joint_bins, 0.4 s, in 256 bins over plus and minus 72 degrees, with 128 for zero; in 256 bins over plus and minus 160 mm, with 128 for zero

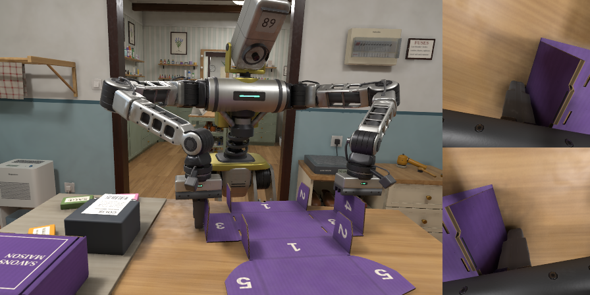R joints 91 46 -110 98 -91 69 -125, 452 -215 13, 0 3 -100, -5 -100 -3, 0. L joints 97 39 -119 91 -84 64 -134, 475 202 13, 0 -3 -100, -5 -100 3, 0. Torso joints 387. Base. Camera 1132 -299 355, -96 19 -21, 19 98 3

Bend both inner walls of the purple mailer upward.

129 127 129 128 129 131 130 0 129 127 129 129 128 130 131 1 128 128 128 128
